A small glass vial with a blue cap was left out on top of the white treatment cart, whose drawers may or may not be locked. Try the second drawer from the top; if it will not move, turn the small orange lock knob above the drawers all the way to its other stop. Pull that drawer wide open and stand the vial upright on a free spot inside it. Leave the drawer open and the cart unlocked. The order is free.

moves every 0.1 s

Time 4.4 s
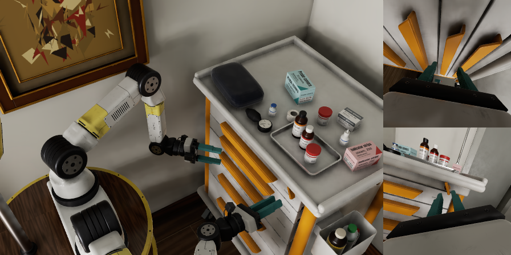C546 R570790442586500551544450426026e486772325 L527824519597500475500400500060e451737539

L514500496
L523500494
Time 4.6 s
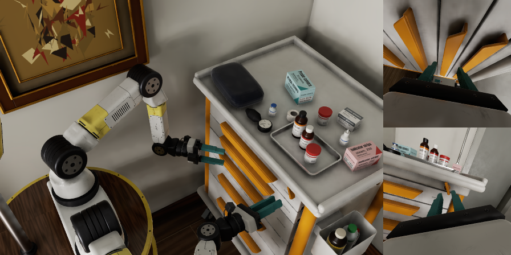C546 R570790442586500551544450426026e486772325 L531825518597500474500400500060e453737538

L529500494
L527500493
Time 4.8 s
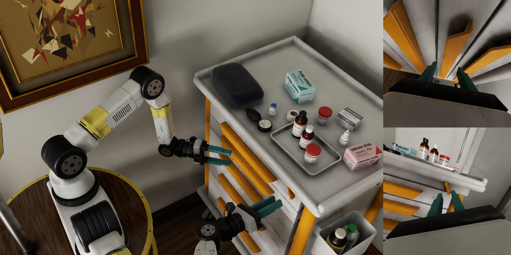C546 R570790442586500551544450426026e486772325 L538825517597500474500400500060e455738536

L522500494500500500500e511504490
R498499500 L517499495
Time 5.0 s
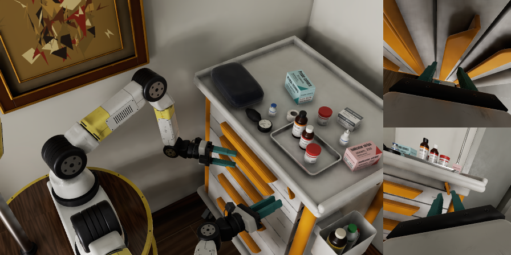C546 R570790442586500551544450426026e486772325 L543825516597500474500400500060e457739534

L513499496
L506499499
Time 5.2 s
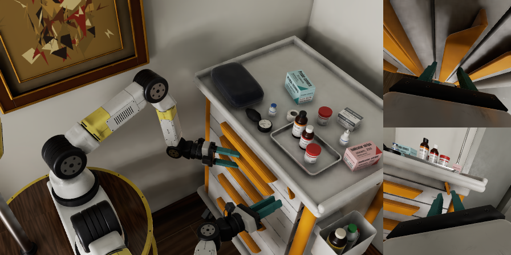C546 R570790442586500551544450426026e486772325 L545825515597500474500400500060e458739533

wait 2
L499499500500500500460
L499499500500500500460
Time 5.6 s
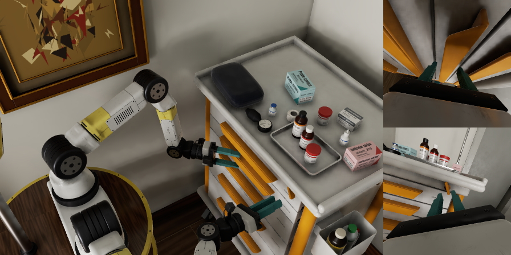C546 R570790442586500551544450426026e486772325 L545825515597500474500400500060e458739533

L499499500500500500460
hold
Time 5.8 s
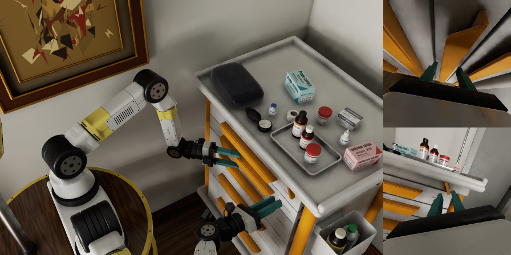C546 R570790442586500551544450426026e486772325 L546825515597500474500400500046e459739533

L498499500500500500460
L498499500500500500464
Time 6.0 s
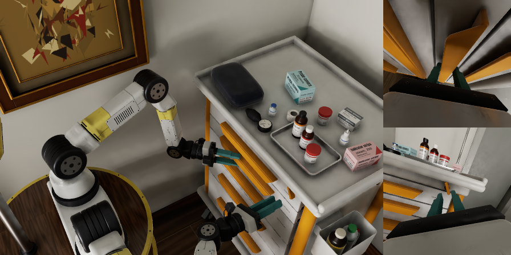C546 R570790442586500551544450426026e486772325 L545825515597500474500400500036e458739533

hold
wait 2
L496499499
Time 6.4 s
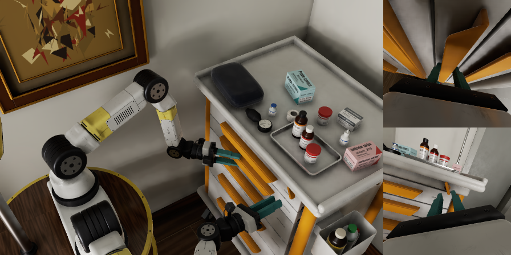C546 R570790442586500551544450426026e486772325 L545825515597500474500400500036e458739533

L494499497
L493499497
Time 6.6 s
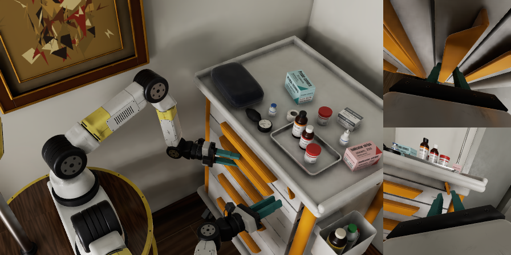C546 R570790442586500551544450426026e486772325 L545825515597500474500400500036e458739533

L493499497500500500500
hold
hold
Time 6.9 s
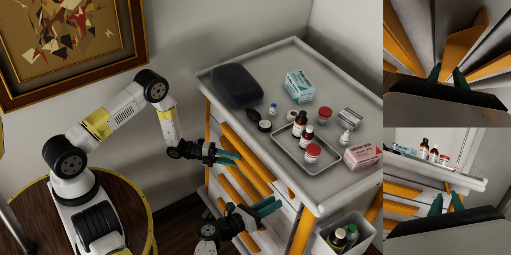C546 R570790442586500551544450426026e486772325 L545825515597500474500400500036e458739533

R505499503e510492507 L496499499
R512500506e517484512 L499499500
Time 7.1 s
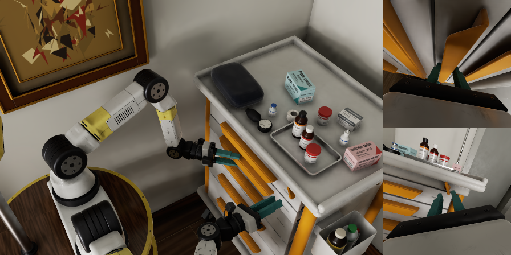C546 R571790442586500551544450426026e487770325 L545825515597500474500400500036e458739533

R517501510e521481516 L499499501
R519501510e522481518
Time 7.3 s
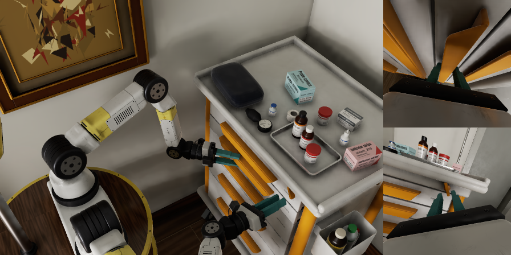C546 R575790445586500551544450426026e491766329 L545825515597500474500400500036e458739533

R517500510e520481518
R514500509e517481517
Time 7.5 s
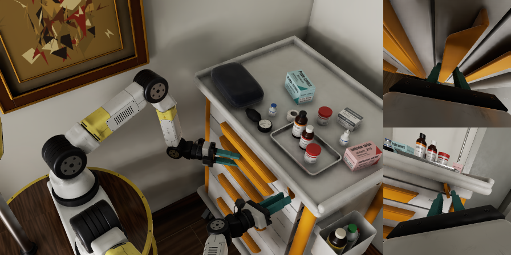C546 R579791447586500551544450426026e495762332 L545825515597500474500400500036e458739533

R511499507e515484515
R509499506e511489513
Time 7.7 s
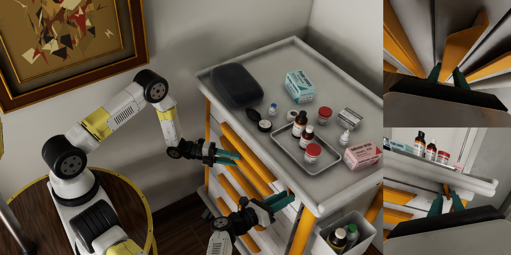C546 R582791448586500551544450426026e498759335 L545825515597500474500400500036e458739533

R505498504e507495508
Re503499504
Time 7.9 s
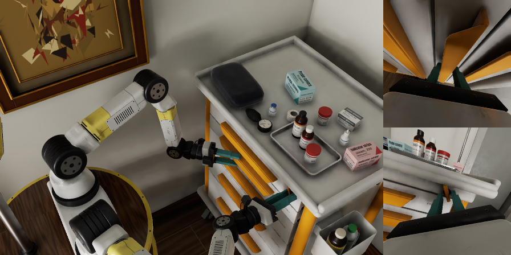C546 R584791449586500551544450426026e499757337 L545825515597500474500400500036e458739533

hold
R498499500500500500474 L498499500
hold
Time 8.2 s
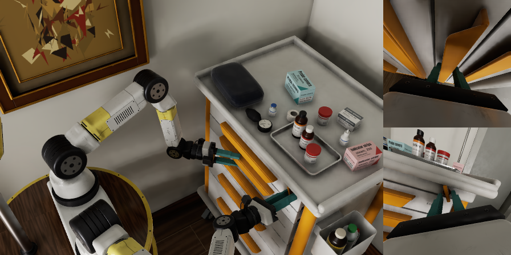C546 R584790449586500551544450426026e499757337 L545825515597500474500400500036e458739533

hold
hold
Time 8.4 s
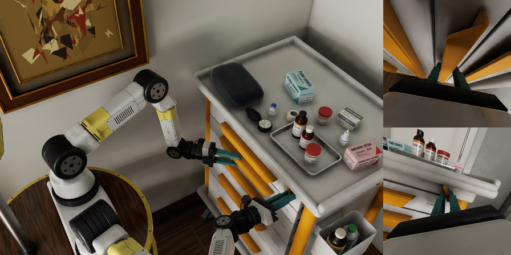C546 R584790449586500551544450425010e499757337 L545825515597500474500400500036e458739533

hold
hold
R498500501499500499500
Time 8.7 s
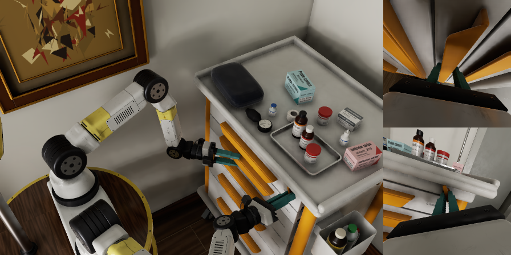C546 R584790449586500551544450425010e499757337 L545825515597500474500400500036e458739533

R498500501496500497500e505488507
R499499501491500495500
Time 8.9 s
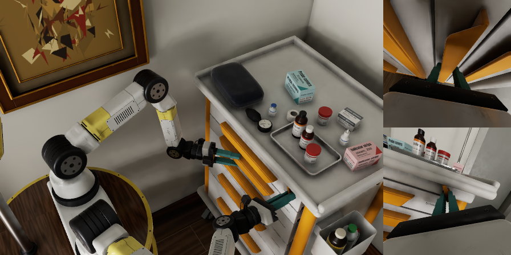C546 R584790449586500551543446428010e500755338 L545825515597500474500400500036e458739533

R499499501487500493500
R499499500484500491500
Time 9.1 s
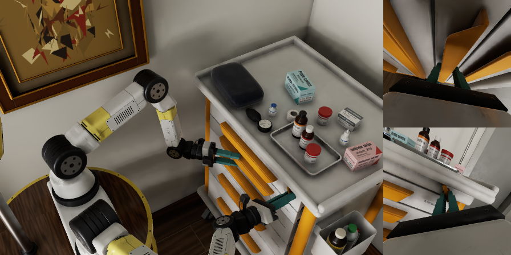C546 R584790449586500551539436434010e501751339 L545825515597500474500400500036e458739533

R499499500483500491500
R499499500483500491500e505479512
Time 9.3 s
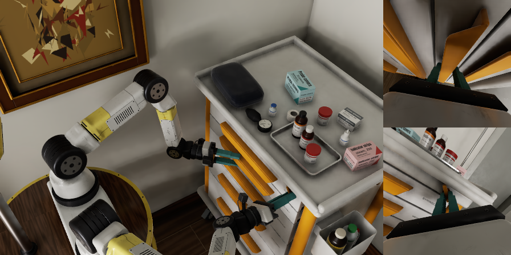C546 R584790449586500551534426442010e501747341 L545825515597500474500400500036e458739533

R499499500482500490500e506478514
R499499501482500490500
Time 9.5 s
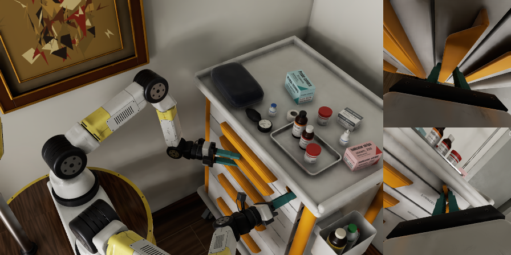C546 R584790448586500551528416453010e502742343 L545825515597500474500400500036e458739533

R499498501483500491500
R499498501483500491500e503491508
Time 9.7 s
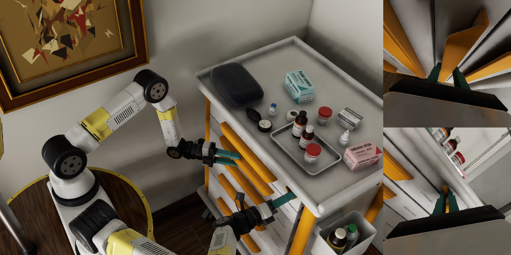C546 R584789448586500551522410463010e502739345 L545825515597500474500400500036e458739533

R499498501482500491500e501500501
R499498501482500490500e501501501
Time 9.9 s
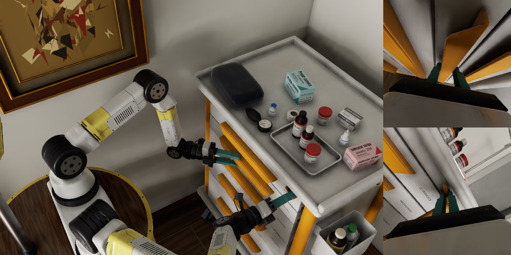C546 R585789448586500551515404475010e502739345 L545825515597500474500400500036e458739533

R498498501483500491500e502499503
R498498501484500491500e502499502
